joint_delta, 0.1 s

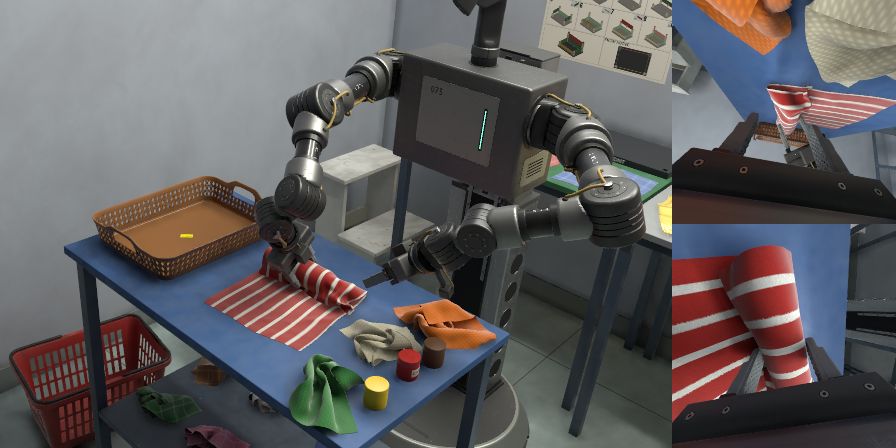R joints 95 -11 -145 50 -71 64 46, 517 -102 43, -54 -7 -84, -84 -10 54, 59. L joints 91 43 -113 114 -24 10 -110, 477 90 103, 0 -74 -67, 100 0 0, 70. Torso joints 703. Base. Camera 1591 918 947, -67 -58 -47, -68 73 7

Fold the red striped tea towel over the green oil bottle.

R512507515517490494501490 L500501500501500499500500 B500500500
